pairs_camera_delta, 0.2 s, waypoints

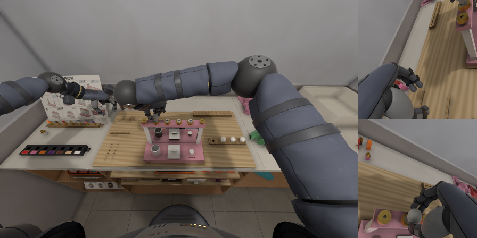R -109 -13 533, -1 67 74, 40 -68 61, 21, tips 14 28 124, 24 64 125, 6 65 125, -10 42 56, -22 42 51. L -356 -41 604, 0 66 75, -77 48 -43, 35, tips 16 -22 124, 23 -72 125, 6 -72 125, -10 -40 66, -21 -39 59. Base. Head 0 48. Camera 1455, 0 -67 -74

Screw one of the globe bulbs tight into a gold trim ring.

R: rotation rx=-0.5 ry=+23.8 rz=+25.4 grip=-14 thumb thumb_x=+2 thumb_y=+16 thumb_z=-4 index index_x=-1 index_y=-7 index_z=-2 middle middle_x=+0 middle_y=-7 middle_z=-3 ring ring_x=+1 ring_y=-1 ring_z=+1 little little_x=+0 little_y=+0 little_z=+0 | L: position x=-1 y=+0 z=+1 rotation rx=+0.1 ry=-0.1 rz=+0.0 grip=-1 thumb thumb_x=+0 thumb_y=+0 thumb_z=+0 index index_x=+0 index_y=+0 index_z=+0 middle middle_x=+0 middle_y=+1 middle_z=+0 ring ring_x=+0 ring_y=+0 ring_z=-1 little little_x=+0 little_y=+0 little_z=+0 | base forward=+0 left=+0 turn_left=+0.0
